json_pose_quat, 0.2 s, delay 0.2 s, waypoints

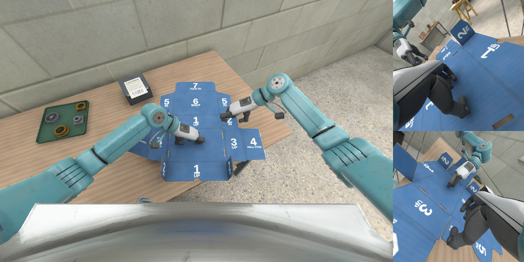R 479 -152 45, -1 9 -100, -3 100 9, 29, tips 16 17 107, 16 77 108, 6 43 74. L 397 29 -1, 1 0 -100, -3 100 0, 29, tips 16 -17 107, 16 -77 107, 6 -43 74. Base. Head 0 60. Camera 116 0 595, 50 0 -87, 0 -100 0
{"right": {"position": [0.479, -0.152, 0.045], "rotation": [0.003, 0.013, -0.999, -0.046], "gripper": 0.029, "thumb": [0.016, 0.017, 0.107], "index": [0.016, 0.077, 0.108], "middle": [0.006, 0.043, 0.074]}, "left": {"position": [0.397, 0.029, -0.001], "rotation": [0.005, -0.013, 1.000, -0.002], "gripper": 0.029, "thumb": [0.016, -0.017, 0.107], "index": [0.016, -0.077, 0.107], "middle": [0.006, -0.043, 0.074]}, "base": [0.000, 0.000, 0.000], "head": [0.001, 1.048]}

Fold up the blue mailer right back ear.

{"right": {"position": [0.504, -0.168, 0.023], "rotation": [0.002, 0.011, -0.999, -0.046], "gripper": 0.030, "thumb": [0.015, 0.017, 0.107], "middle": [0.006, 0.044, 0.074]}, "left": {"position": [0.397, 0.031, -0.012], "rotation": [0.001, -0.010, 1.000, -0.001], "gripper": 0.032, "thumb": [0.013, -0.015, 0.108], "index": [0.014, -0.082, 0.110], "middle": [0.006, -0.043, 0.075]}, "head": [-0.002, 1.048]}
